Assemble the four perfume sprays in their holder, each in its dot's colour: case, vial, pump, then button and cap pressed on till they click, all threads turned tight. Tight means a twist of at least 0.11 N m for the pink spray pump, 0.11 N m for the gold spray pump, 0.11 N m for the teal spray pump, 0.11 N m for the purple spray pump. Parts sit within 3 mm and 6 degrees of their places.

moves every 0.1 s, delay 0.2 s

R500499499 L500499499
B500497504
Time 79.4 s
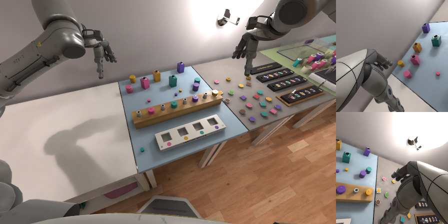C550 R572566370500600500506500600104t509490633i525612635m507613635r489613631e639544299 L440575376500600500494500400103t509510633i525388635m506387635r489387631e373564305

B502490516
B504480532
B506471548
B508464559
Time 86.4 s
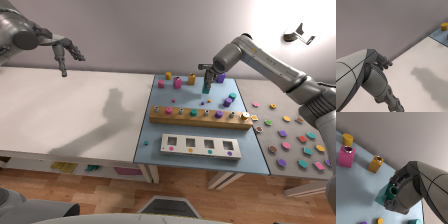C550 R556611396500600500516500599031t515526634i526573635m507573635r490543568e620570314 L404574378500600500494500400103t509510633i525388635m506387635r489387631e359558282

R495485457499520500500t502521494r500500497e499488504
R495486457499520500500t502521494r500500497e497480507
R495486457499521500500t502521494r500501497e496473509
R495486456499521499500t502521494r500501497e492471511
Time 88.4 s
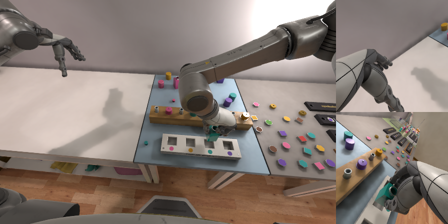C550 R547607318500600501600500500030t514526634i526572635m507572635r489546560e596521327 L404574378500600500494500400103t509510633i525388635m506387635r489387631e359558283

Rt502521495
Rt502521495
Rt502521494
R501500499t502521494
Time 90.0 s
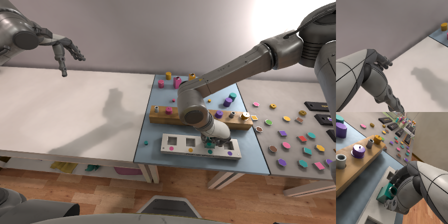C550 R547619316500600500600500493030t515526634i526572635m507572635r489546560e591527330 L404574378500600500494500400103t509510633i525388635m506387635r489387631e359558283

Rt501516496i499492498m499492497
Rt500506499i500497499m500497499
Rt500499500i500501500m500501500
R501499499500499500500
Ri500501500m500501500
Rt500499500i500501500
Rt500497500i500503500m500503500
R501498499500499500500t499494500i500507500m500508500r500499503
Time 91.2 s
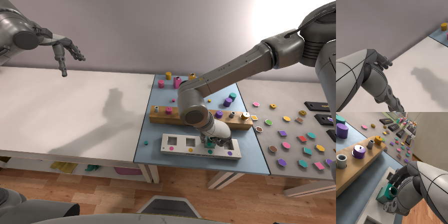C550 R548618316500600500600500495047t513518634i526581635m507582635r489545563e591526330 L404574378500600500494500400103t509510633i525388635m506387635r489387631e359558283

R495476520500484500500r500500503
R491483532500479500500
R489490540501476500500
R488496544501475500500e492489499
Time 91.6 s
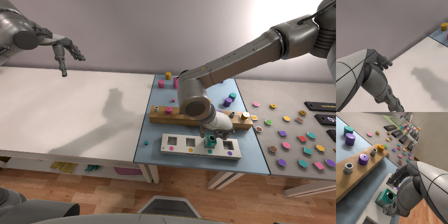C550 R546609320500600500600500505057t513514634i526587635m507587635r489543570e592519328 L404574378500600500494500400103t509510633i525388635m506387635r489387631e359558283

R487498544501475500500
R487498544501475500500
R488498544501475500500
R488498544501475501500
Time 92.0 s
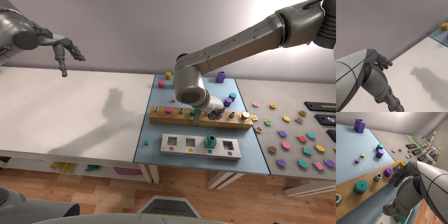C550 R541607337500600499592500539057t513514634i526587635m507587635r489543571e590514327 L404574378500600500494500400103t509510633i525388635m506387635r489387631e359558283

R488498544501475501500
R488498544501475501500
R488498544501474501500
R488499544502474501500
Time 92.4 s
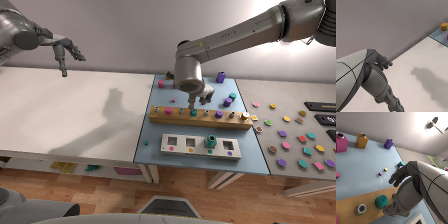C550 R535606356500600499573501568057t513514634i526587635m507587635r489543571e590513327 L404574378500600500494500400103t509510633i525388635m506387635r489387631e359558283

R488499545502475501500
R488499545501475501500
R487498545501475501500
R487498544501475501500
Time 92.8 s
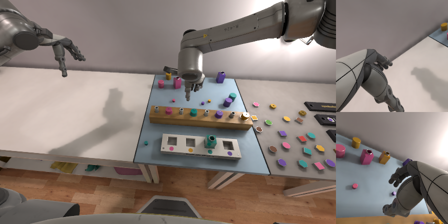C550 R530606374501600499544501590057t513514634i526587635m507587635r489543571e591515327 L404574378500600500494500400103t509510633i525388635m506387635r489387631e359558283

R488499544501475501500
R488501544502475501500
R488503543501475502500
R488506541501476502500
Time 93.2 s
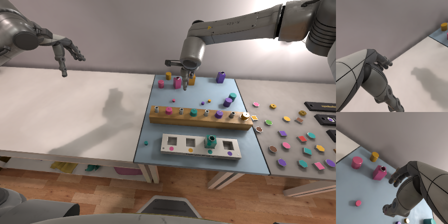C550 R524605392501600499510501599057t513514634i526587635m507587635r489543571e592520328 L404574378500600500494500400103t509510633i525388635m506387635r489387631e359558283

R490509538501478502500
R493510531502482501500
R495509522502487501500
R497505511502493501500
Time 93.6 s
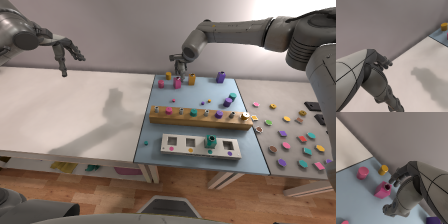C550 R518607409501600499477502597057t513514634i526587635m507588635r489543571e589532331 L404574378500600500494500400103t509510633i525388635m506387635r489387631e359558282

hold
hold
R501500498500500501500
hold
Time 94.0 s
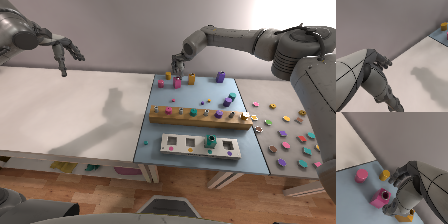C550 R517610416501600500465500594057t513514634i526587635m507588635r489543571e586538332 L404574378500600500494500400103t509510633i525388635m506387635r489387631e359558282

hold
hold
hold
R500499498
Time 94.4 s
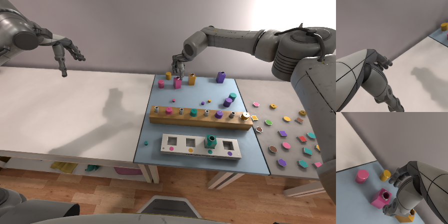C550 R517610416500600500465500594057t513514634i526587635m507588635r489543571e587539332 L404574378500600500494500400103t509510633i525388635m506387635r489387631e359558282

hold
R500499498
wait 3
R501507498t501504500i499496500m500496500
R501515498t501505500i499495500m500495500
R501520498t501505500i500495500m500495500
R501519499t501504500i500495500m500495500
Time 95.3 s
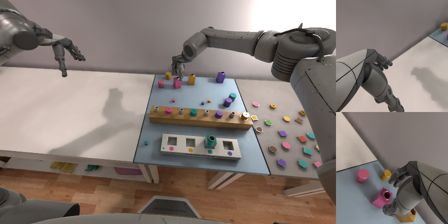C550 R517612415500600500465500594053t513516634i526585635m507586635r489543571e586539333 L404574378500600500494500400103t509510633i525388635m506387635r489387631e359558282

R501515499t501504500i500495500m500495500
R501511498t501504500i500495500m500495500
R501505498t501504500i500496500m500495500
Rt501504500i500496500m500495500
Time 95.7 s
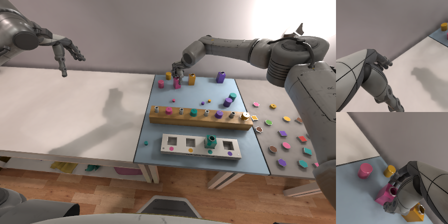C550 R517619415500600500465500594041t514521634i525579635m507579635r489543571e586544333 L404574378500600500494500400103t509510633i525388635m506387635r489387631e359558282

R500499499t501504500i500496500m500495500
Rt501504500i500496500m500495500
R500498498t500499500i500498500m500500499
R501492494t501508498i500497499m500496498
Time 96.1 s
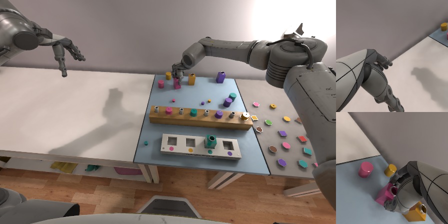C550 R517621415500600500465500594034t514524634i526574635m507574636r489543571e585545333 L404574378500600500494500400103t509510633i525388635m506387635r489387631e359558282

R500486487500502500500t501517496i499494498m499493497r500500497
R498481474500503500500t502523494i499491498m499490497
R497480462500505500500t502521495i499491498r500500497e510467495
R496479452500506500500t502521495i499490498m500489497r500500497
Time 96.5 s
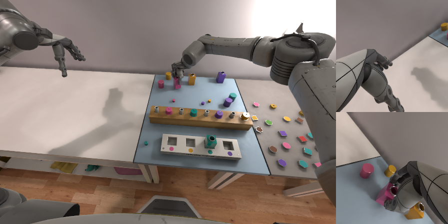C550 R516617412500600500467500594031t515526634i526574635m507573635r489543569e587542332 L404574378500600500494500400103t509510633i525388635m506387635r489387631e359558282

R495480446499506500500t501520495m500489496r500500497
R495481443499506499500t501520495r500500497
R495481443499506499500t501520495r500501497
R495481443499507500500t501520494r500501497
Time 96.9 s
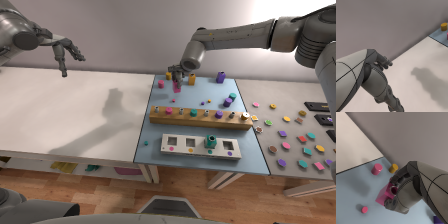C550 R515610393499600501474499597031t515526634i526573635m507573635r489543566e592527330 L404575378500600500494500400103t509510633i525388635m506387635r489387631e359558282

R495481443499507500500t501520494r500501497
R495481443499506499500t501520494r500501498
R495481444499506499500t501520494
R495481443498507499500t501520495r500502499e490478495
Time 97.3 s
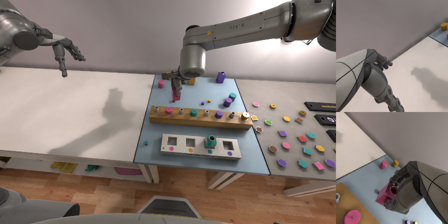C550 R513602370499600502483498599031t515526634i526573635m507573635r489544562e595516326 L404575378500600500494500400103t509510633i525388635m506387635r489387631e359558283

R495482443498507500500t501520495e487478495
R494484443499506500500t501520495
R494488443499506499500t501520495
R495502445499507499500t501521494
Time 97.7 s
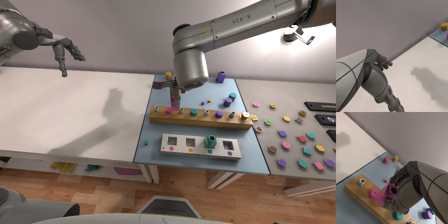C550 R511595348499600501493499600031t515526634i526573635m507573635r489546561e592506323 L404574378500600500494500400103t509510633i525388635m506387635r489387631e359558283

R495518449499507499500t501521494
R496533459499506499500t501521495
R498538470499505500500t501521495
R499534480499504500500t501520495
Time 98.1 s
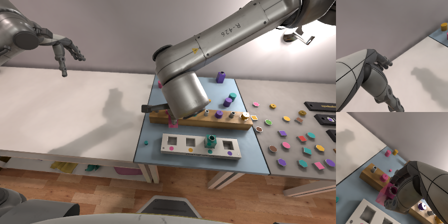C550 R509598327500600501502499600031t515526634i526573635m507573635r489547561e581503325 L404574378500600500494500400103t509510633i525388635m506387635r489387631e359558283

R500525486499503500500t501521495
R500514492t501521494e487511504
Rt501521494
Rt501521495
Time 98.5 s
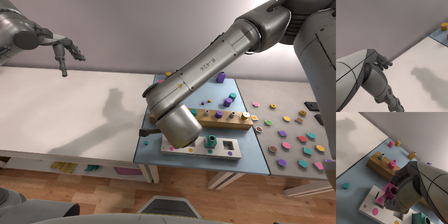C550 R508611319500600500507500600031t515526634i526573635m507573635r489547561e570514330 L404574378500600500494500400103t509510633i525388635m506387635r489387631e359558283

Rt501520495
Rt501520495
Rt501521495
R501499500t501521495
R502499500t501521495m499490497
Rt501521494
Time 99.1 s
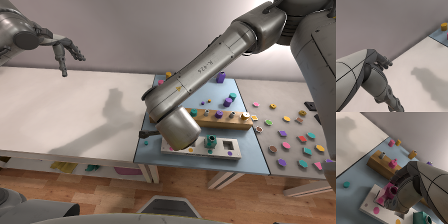C550 R508611319500600500507500600031t515526634i526573635m507573635r489547561e568514331 L404574378500600500494500400103t509510633i525388635m506387635r489387631e359558283

Rt501521494
Rt501520494i499490497
Rt501520494
R500502499t501520494
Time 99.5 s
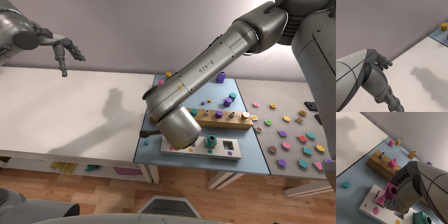C550 R509611320500600500507500600031t515526634i526573635m506573635r489547561e569514331 L404574378500600500494500400103t509510633i525388635m506387635r489387631e359558283

R500505500t501520494
R500508500t500520494
R501510499t500520494
R501511499501499500500t500520495
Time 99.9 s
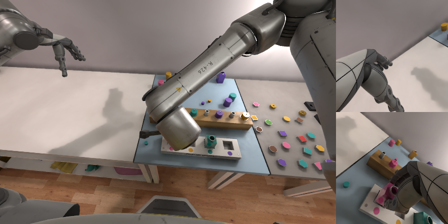C550 R508612320500600500507500600031t515526634i526573635m506573635r489547561e568515331 L404574378500600500494500400103t509510633i525388635m506387635r489387631e359558283

R501511499t500520495
R501509499t500520495
R501507499t500521495
R501504499t500521495
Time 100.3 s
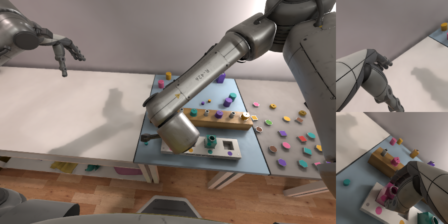C550 R508617320500600500506500600031t515526634i526573635m506573635r489547561e567519332 L404574378500600500494500400103t509510633i525388635m506387635r489387631e359558283

Rt500521494
R501500499t500521494
Rt500521494
Rt500521494
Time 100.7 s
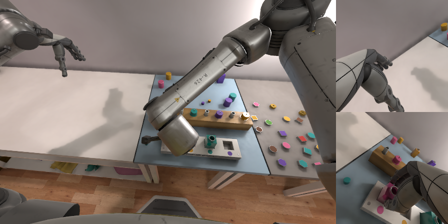C550 R508619320500600500506500600031t515526634i526573635m506573635r489547561e566521333 L404574378500600500494500400103t509510633i525388635m506387635r489387631e359558283

Rt500511498i499495499m500495498
Rt500499500i500499500m500499500
Ri500501500m500501500
hold
R501500498500499500500t500500499i500501500m500501500
Rt500499500i500501500m500501500
R501498499500499500500t499496500i500506500m500506500
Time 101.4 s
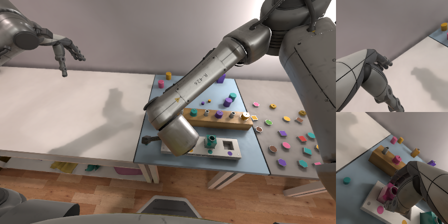C550 R508619320500600500506500600034t514524634i526574635m506574636r489547561e566521333 L404574378500600500494500400103t509510633i525388635m506387635r489387631e359558283

R500497499t499492501i500510500m500510500r500498505
R500491499t498490500i500511500m500512500r500497507
R501483499t499494500r500497507
R504476507r500499506
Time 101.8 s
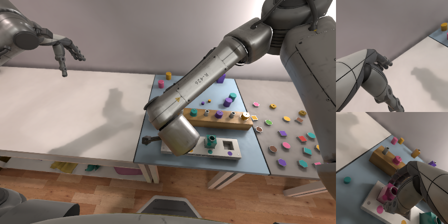C550 R508618320500600500505500600047t513518634i526582635m507582636r489545563e567520333 L404574378500600500494500400103t509510633i525388635m506387635r489387631e359558283

R507474520500499500500
R512478535i500501500
R516486547500498500500r500500501
R519494554
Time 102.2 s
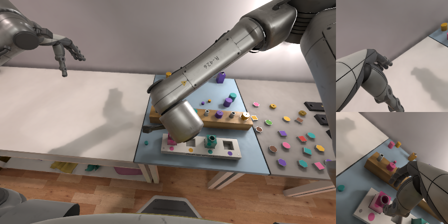C550 R510609325500600500504500600057t513514634i526587635m507588636r489543570e573513330 L404574378500600500494500400103t509510633i525388635m506387635r489387631e360558283

R519497556
R519498556500499501500e528502492
R519497556
R519497556501498500500
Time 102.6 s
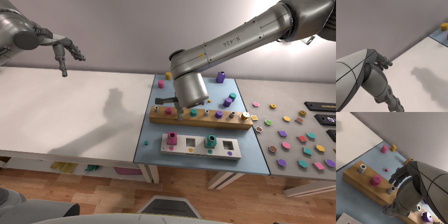C550 R516607347501600500503500600057t513514634i526588635m507588636r489543571e588510326 L404574378500600500494500400103t509510633i525388635m506387635r489387631e359558283

R519498556
R519498557
R519498557501499501500
R519498556
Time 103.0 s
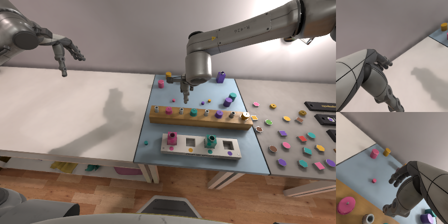C550 R524606371501600499500501600057t513514634i526588635m507588636r489543571e596512324 L404574378500600500494500400103t509510633i525388635m506387635r489387631e359558283

R519498556501498501500
R518499556
R518500556
R517503554502499500500
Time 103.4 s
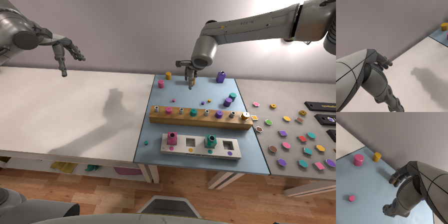C550 R531605395500600499498501600057t513514634i526588635m507588636r489543571e599518325 L404574378500600500494500400103t509510633i525388635m506387635r489387631e359558283

R516508551
R513511542501499500500
R510511532501499501500
R506508519
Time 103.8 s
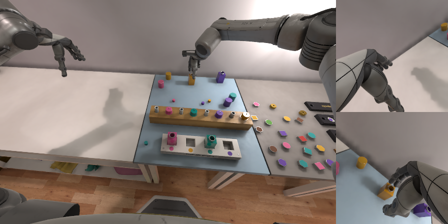C550 R537607417501600499497501600057t513514634i526588635m507588636r489543571e595528329 L404574378500600500494500400103t509510633i525388635m506387635r489387631e359558282

R502504507
hold
hold
hold
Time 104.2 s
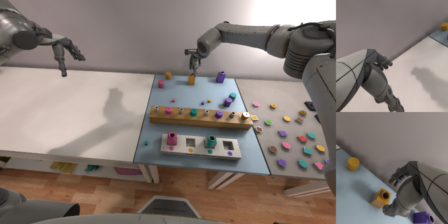C550 R539610424500600500496500600057t513514634i526588635m507588636r489543571e591536331 L404574378500600500494500400103t509510633i525388635m506387635r489387631e359558282

hold
hold
R500500498
hold
R500499498
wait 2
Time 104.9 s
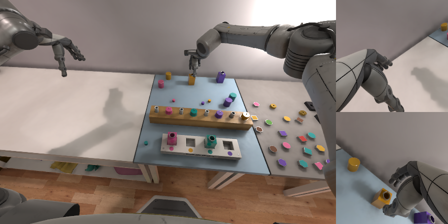C550 R539610424500600500496500600057t513514634i526588635m507588636r489543571e591536331 L404574378500600500494500400103t509510633i525388635m506387635r489387631e359558282

R501507499t500502500i500498500m500498500
R501515499t501505500i500495500m500495500
R501520498m500495500
R501519498t501504500i500495500m500494499
R501516498t501504500i500495500m500494500
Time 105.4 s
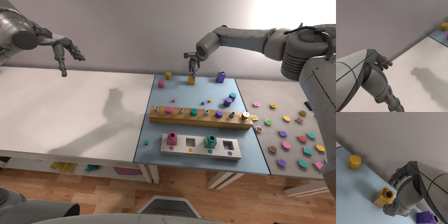C550 R539614424500600500496500600051t513517634i526584635m507585636r489543571e591537331 L404574378500600500494500400103t509510633i525388635m506387635r489387631e359558282

R501511499i500495500m500495500
Rt501504500i500495500m500495500
R500501499t501503500i500495500m500495500
R500499498t501504500i500495500m500495500
